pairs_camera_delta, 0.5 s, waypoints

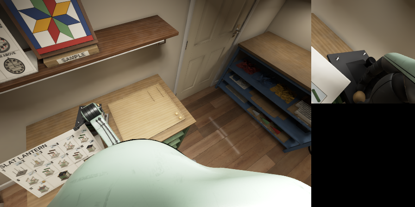R -385 100 831, 0 56 83, -63 -64 43, 15, tips 16 39 148, 31 74 150, 8 71 148, -13 50 70. Base. Camera 936, 0 -55 -83

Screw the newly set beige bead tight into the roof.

position x=-1 y=+0 z=-1 rotation rx=+0.5 ry=+7.3 rz=+11.2 grip=-14 thumb thumb_x=+7 thumb_y=+12 thumb_z=-3 index index_x=-1 index_y=-5 index_z=-1 middle middle_x=-1 middle_y=-3 middle_z=-1 ring ring_x=-1 ring_y=+2 ring_z=-3 | base forward=+0 left=+0 turn_left=+0.0
